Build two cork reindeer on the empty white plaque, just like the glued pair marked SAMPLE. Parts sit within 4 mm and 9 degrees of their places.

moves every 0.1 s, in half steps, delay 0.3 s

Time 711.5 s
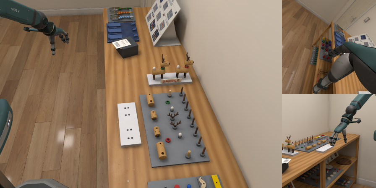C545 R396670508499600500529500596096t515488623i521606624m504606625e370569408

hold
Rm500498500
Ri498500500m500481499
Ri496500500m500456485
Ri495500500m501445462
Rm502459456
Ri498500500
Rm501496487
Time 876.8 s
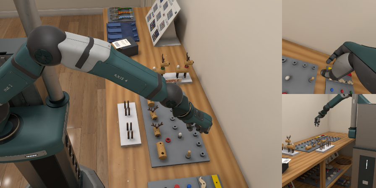C545 R553674376503599517597501477011t515528624i515565625m506543574e445580370

R498576492
R499566495
R499550497
R498538499
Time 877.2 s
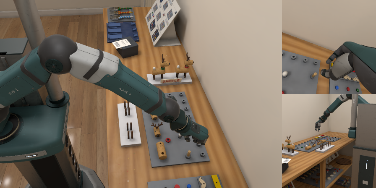C545 R552689374504598517597500476012t515528624i515566626m506543574e451587369

R498522499
hold
hold
R500498500500500500500
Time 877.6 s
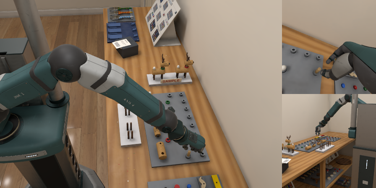C545 R552699374504599517597500476012t515528624i515566626m506543574e454592369

R500502500
R502516508
R504530514500498500500
R503536511
R500532504
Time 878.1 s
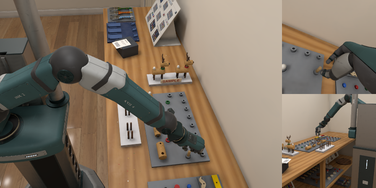C545 R552701374504598517597500476012t515528624i515566626m506543574e454593370

R499518502
R499506502
hold
hold
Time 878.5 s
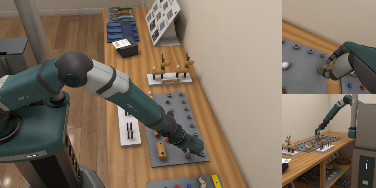C545 R553707375504598517597500477012t515528624i515566626m506543574e457597370

Rt499504500i500494500
hold
Rt500504500i501494500
Rt500504500i501494500
Rt500504500i501494500
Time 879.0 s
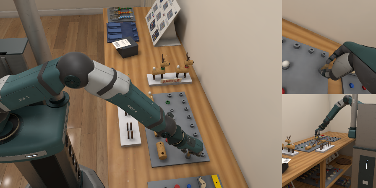C545 R553707376504598517597500477008t515530624i515563626m506543574e457597370

Rt500504500i500494500
Rt500501500i500497499
Rt501503499i501495498m500500498
R498498499m500500497
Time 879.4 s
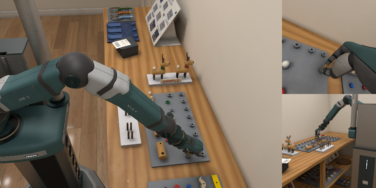C545 R553707376504598517597500477002t515534624i516557626m506543574e457597370

R498484499t501507498i501494498m500500497
R500464500m500500497
R497446501
R488436500
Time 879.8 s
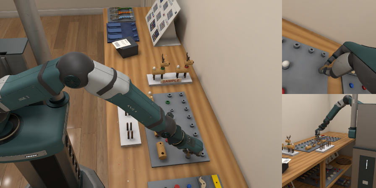C545 R553707375504598517597500477001t515533624i516556626m506543572e456596370

R460444498t500506499i501494499m500500498
R429458496
R412476495
R411492497
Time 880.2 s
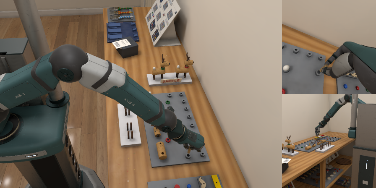C545 R551695375504598517597500477001t515534624i516556626m507543570e450586370

R422508499
R437516498
R455522497
R473522498502502501500
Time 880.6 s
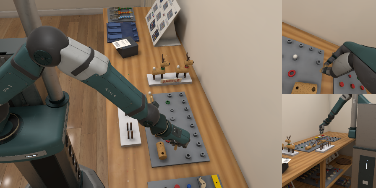C545 R533691375505599517597499477000t515534625i516556626m507543568e441576370

R487516499
R496506500
hold
hold
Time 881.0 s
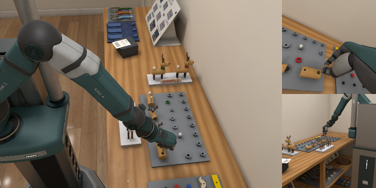C545 R525696374505598517597500476000t515534625i516556626m507543568e440575370

R500500500
R502504501498498499500
R502508504498498496500
R502510504499498495500
R501512503
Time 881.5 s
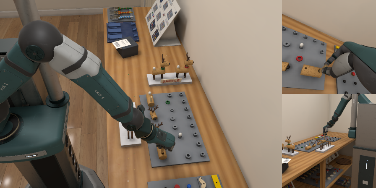C545 R525697374505599516597499476000t515534625i516556626m507543568e440575370

R500512500
R500512500
R500512500
R500510500
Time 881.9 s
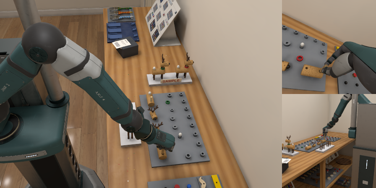C545 R525699375507598516597497477000t515534625i516556626m507543568e442577370

R500510500
R500510500
R500508500
hold
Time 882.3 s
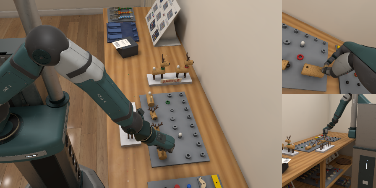C545 R525701375507598516597497477000t515534625i516556626m507543568e443578370

hold
R500498500t501504499i500495499
R500496500t500501500i500498500
R500494500t500499500i500501500
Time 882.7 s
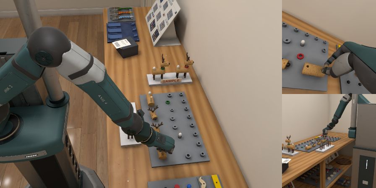C545 R525702375507598516597497477000t515534625i516556626m507543568e444579370

R497492501t500497500i500503500
R497482501t500495500i499509501
R501472503498498499500t500490499i499511498m500500503
R514460515496492500500t501492499i499515498m500500504
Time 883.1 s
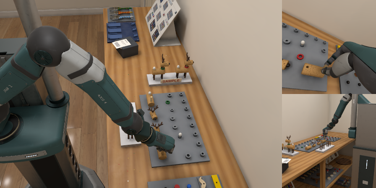C545 R525701375507598516597497477003t514532625i516555627m507543568e443578370

R530458531494486503500t501498499i500509498m500500504
R549472551489478503500i500504500
R561490566486472504500t500503500i500499500m500500502
R566508573486468504500
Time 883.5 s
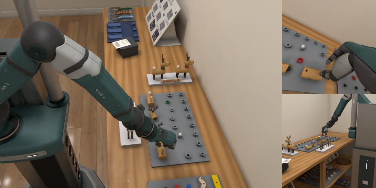C545 R530693379505599513599497484017t515524624i515569625m507543572e440575371

R565520572487470502500
R553532561488476500500
R539538548491480499500
R526540531496488500500
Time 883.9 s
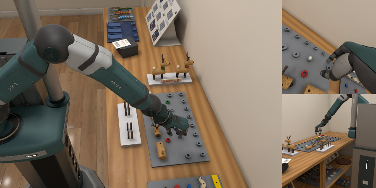C545 R543695393500600504600499506014t515527624i516567625m507543574e447583377

R513536517498494499500
R505524507
hold
hold
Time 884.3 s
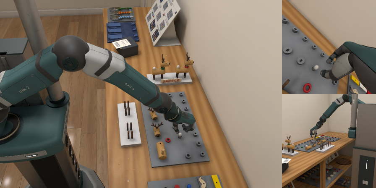C545 R548703399500600500599500515014t515527624i516567625m507543574e453592381

hold
R497514510500498500500
R494528515
R495534513
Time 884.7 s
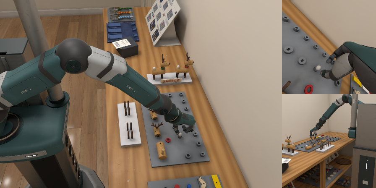C545 R548704399500600500599500515014t515527624i516567625m507543574e454593381

R497530505
R500518500500500500500
R500506500
hold
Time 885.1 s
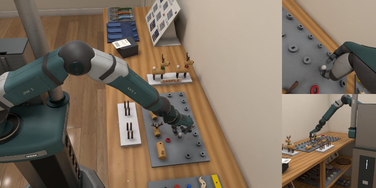C545 R547711401500600500599500516014t515527624i516567625m507543574e456597383

hold
Rt500504500i500496500
hold
Ri500496500
Rt500503500i500496500
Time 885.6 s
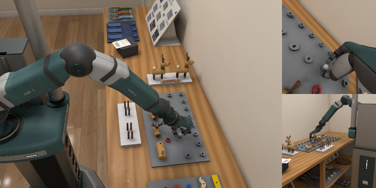C545 R547711401500600500599500516011t515528624i516566625m507543574e456597383

R500502500t500503500i500496500
Rt500503500i500496500
Rt499503500i500495500
Rt499499500i500497500
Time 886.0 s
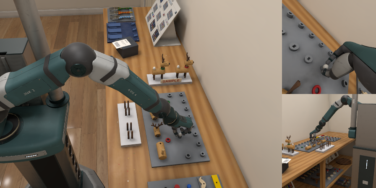C545 R547711401500600500599500516005t515532624i516561625m507543574e456598383

R498498499t500503499i500497499
Rt501504498i501497498m500500497
R500496500t501507499i501496499
R500484500m500500497
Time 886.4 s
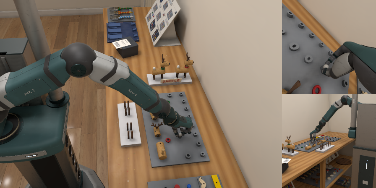C545 R547711401500600500599500516004t515532624i516559626m507543574e456598383

R498468499t501505499m500500497
R493452496i501495498m500500497
R484442491
R460446477500504500500
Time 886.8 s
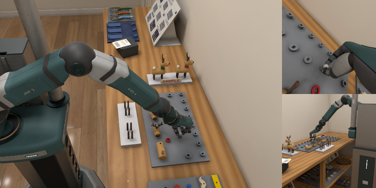C545 R547706401500600500599500516003t515534624i516560626m507543570e455595382

R438458464
R427474458499506502500
R430488457501506503500
R439502462501506503500
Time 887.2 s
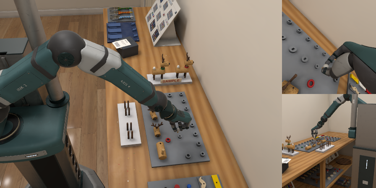C545 R539697396501600500599499514003t516534624i516559625m507543568e448584380

R449510468499504502500
R463518476499504502500
R479522485
R490516494
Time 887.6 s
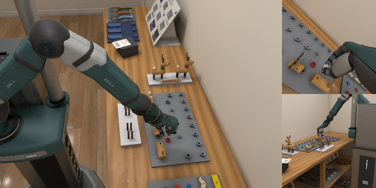C545 R526697389500600500600500510002t516534624i516559625m507543568e442577377

R497506498
hold
hold
hold
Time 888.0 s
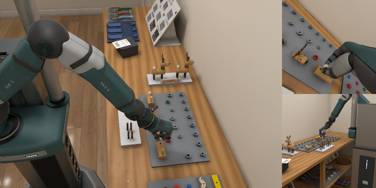C545 R523700387499600500600501509002t516534624i516559625m507543568e442577376

R502504501498498499500
R502508501497496498500
R502510501497496498500
R500512500498496496500
R499512502
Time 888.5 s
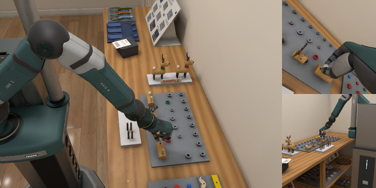C545 R524701387500600499599500510002t516534624i517558625m507543568e442577376

R499512502
R500510500
R500510500
R500510500
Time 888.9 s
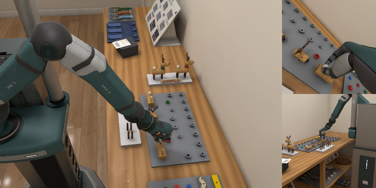C545 R524703387501600498599499512002t516534624i517558625m507543568e444579376

R500510500
R500508500
hold
hold
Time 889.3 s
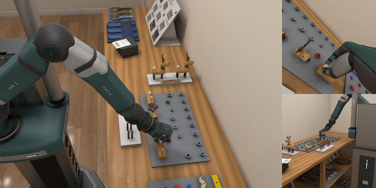C545 R524706387501600498599499512002t516534624i517558625m507543568e445580376

hold
Rt502504499i500497499m500501499
hold
hold
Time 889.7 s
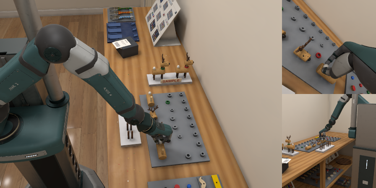C545 R524706387502600498599499512002t516534624i517558625m507543568e445581376

hold
hold
hold
R500498500t500502500i500498500
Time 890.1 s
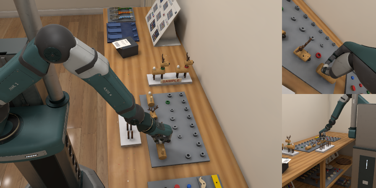C545 R524706387502600498599499512003t517534624i516559625m507544567e445581376

R500496500t500501500i500499500
R498494499t500498500i500502500
R498492499t500496500i500504500
R500486500t500495500i500505500
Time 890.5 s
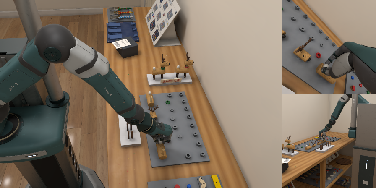C545 R524705387502600498599499512004t517533624i516560625m507544567e445580376

R500478500m500500501
R500464500t499497500i499503500m500500502
R500452500m500501503
R497450501t499499500m500500502
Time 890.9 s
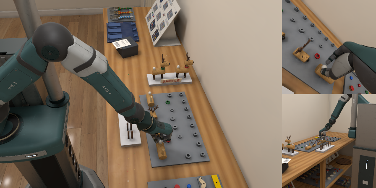C545 R524702387502600498599499512011t517528624i516565625m507544568e444579376

R497456501t499499500i500501500m499500502
R500472500m499500502
Rm500500502
Rm500500502
